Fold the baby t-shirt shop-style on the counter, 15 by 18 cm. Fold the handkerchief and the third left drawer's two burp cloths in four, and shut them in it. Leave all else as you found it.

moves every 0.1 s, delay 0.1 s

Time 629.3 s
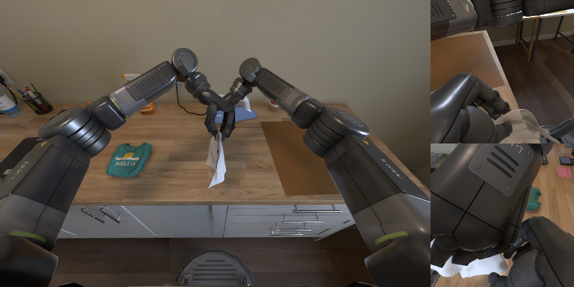C548 R501598353500581442400505508029t515525624i521568625m504569625r487568622l472570609e564564315 L502584334500581442400498498000t513464624i523449625m504449626r488452622l472451609e421562314 E500548

hold
hold
hold
hold
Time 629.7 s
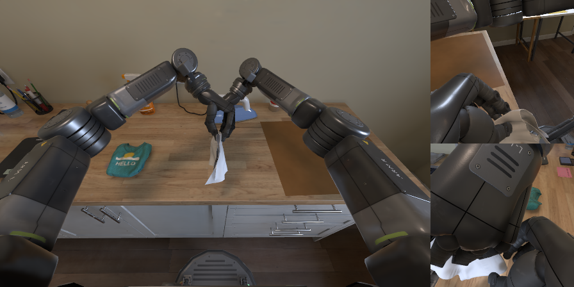C548 R501598353500581442400505508028t515525624i521568625m504568625r487569622l472571609e564564315 L502584334500581442400498498000t513464624i523449625m504449626r488452622l472451609e421562314 E500548

hold
hold
hold
hold
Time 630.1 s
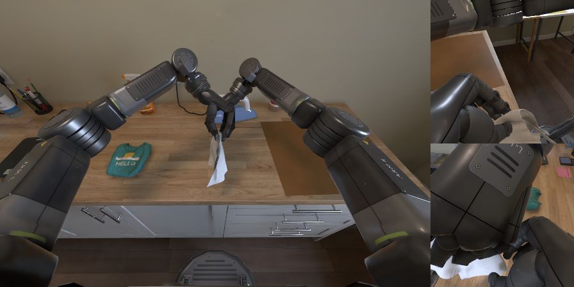C548 R501598353500581442400505508028t515525624i521568625m504568625r487569622l472571609e564564315 L502584334500581442400498498000t513464624i523449625m504449626r488452622l472451609e421562314 E500548

hold
hold
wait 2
R500500497498500500500
R500502495495500500500
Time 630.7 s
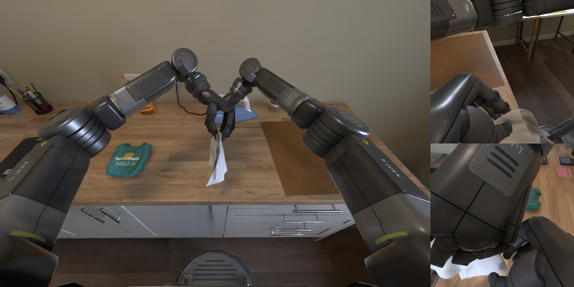C548 R501598353500581442400505508028t515525624i521568625m504568625r487569622l472571609e564564315 L502584334500581442400498498000t513464624i523449625m504449626r488452622l472451609e421562314 E500548

R500504494493500500500
R500505494492500501500
R500505493492500501500
R500505492491500500500
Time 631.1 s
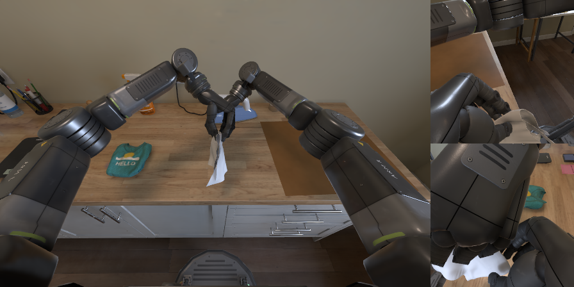C548 R501599351499576435400505508028t515525624i521568625m504568625r487569622l472571609e562566315 L502584334500581442400498498000t513464624i523449625m504449626r488452622l472451609e421562314 E500548

R500504493492499500500
R500504495494499500500
hold
R500500497
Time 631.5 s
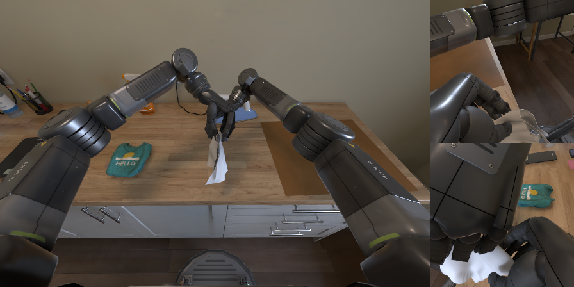C548 R501602349499568427400506506028t515525624i521568625m504568625r487569622l472571609e558568315 L502584334500581442400498498000t513464624i523449625m504449626r488452622l472451609e421562314 E500548

hold
hold
hold
hold
hold
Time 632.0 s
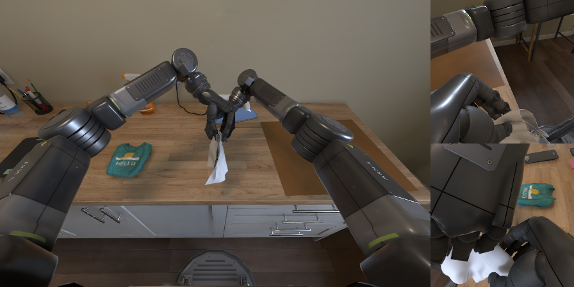C548 R501602348499568427400506506028t515525624i521568625m504568625r487569622l472571609e558568315 L502584334500581442400498498000t513464624i523449625m504449626r488452622l472451609e421562314 E500548

hold
R500497500 L500500492
R501495502 L500501485
R500493504 L500502478
R500493505 L499502476
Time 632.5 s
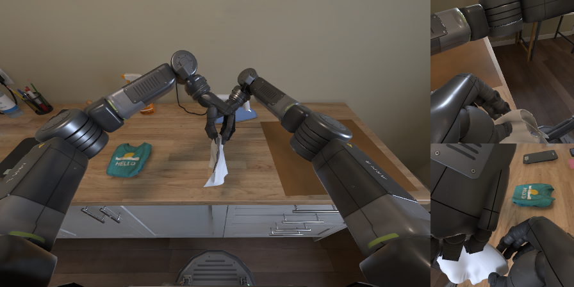C548 R501601350499568427400506506028t515525624i521568625m504568625r487569622l472571609e556567315 L501585329500581442400498498000t513464624i523449625m504449626r488452622l472451609e418564313 E500548

R500493504 L499502477e488502496
R501494503 L499502481
R505496501502502499500 L498500488499498500500
R510496499505503498500 L496498494499497500500
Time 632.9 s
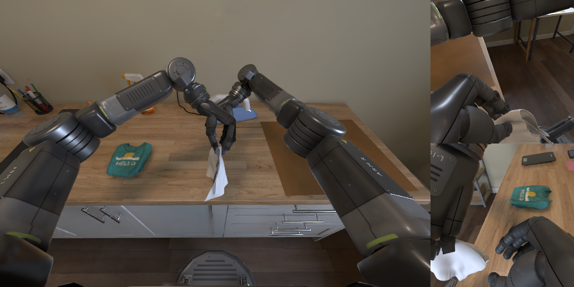C548 R502599352499569427400506507028t515525624i521568625m504568625r487569622l472571609e554564316 L501586322500581442400498497000t513464624i523449625m504449626r488452622l472451609e413565311 E500548

R517496499508505496500 L492497497500494500500
R521495498510506496500 L490496497500493500500
R524495498512507495500e546497492 L486496497500491500500
R525495497513507495500e546493490 L484495496500490500500
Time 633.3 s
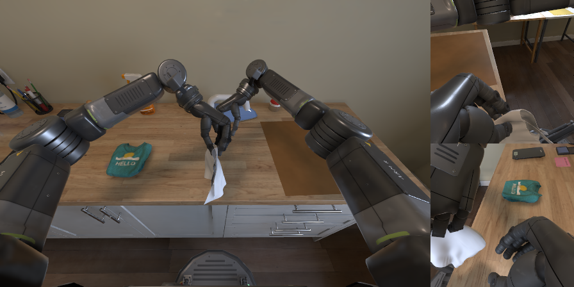C548 R509598352498578437402511516028t515525624i521568625m504568625r487569622l472571609e571565314 L497585321506581442401498488000t513464624i523449625m504449626r488452622l472451609e406565308 E500548

R525495497513508494500 L484495497500490500500
R523496497513508494500 L484496497500490500500
R521497497514508495500 L484496498500490500500
R519497497513509496500 L484496498500490500500
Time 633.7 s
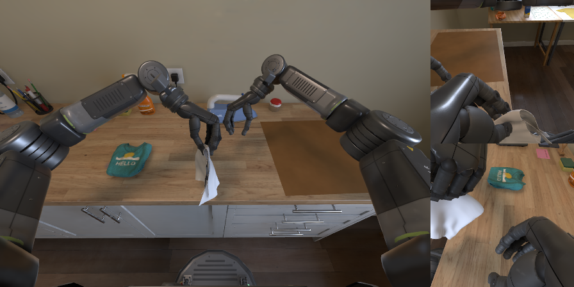C548 R519597352499588453405514529028t515525624i521568625m504568625r487569622l472571609e588562308 L491584320514581443404498474000t513464624i523449625m504449626r488452622l472451609e397565303 E500548

R518498496512511499500 L485497498500490500500
R518498495511512501500 L485498498500490500500
R518499494511512502500 L485498498500490501500
R517499493511512502500 L484497499500490501500
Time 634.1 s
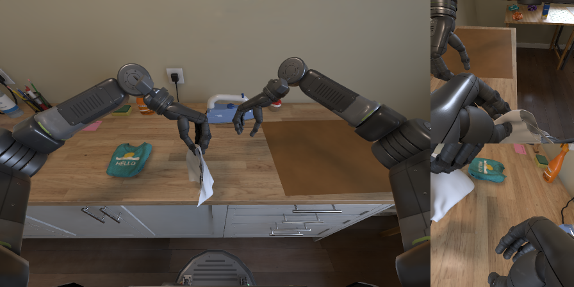C548 R526597351493595468411509545028t515525624i521568625m504568625r487569622l472571609e601562300 L485583320522581446408498460000t513464624i523449625m504449626r488452622l472451609e389564297 E500548

R516501491511513502500 L485497499500490500500
R516501490511513502500 L485498499500490500500
R515501489511513503500 L485498499500490500500
R515501488510512503500 L485498500500490500500
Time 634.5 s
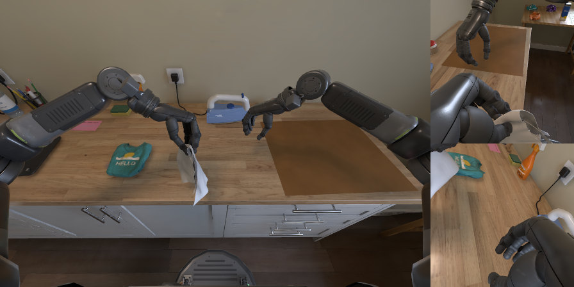C548 R532598349486598486421498561028t515525624i521568625m504568625r487569622l472571609e614563289 L479582321529581449415498448000t513464624i523449625m504449626r488452622l472451609e382563291 E500548

R514502486510512502500 L485498500500490500500
R513503485511513502500 L485498500500490500500e485493483
R512504484511513502500e521497468 L485498501500490500500
R511504483511512502500e518497469 L485498501500490500500
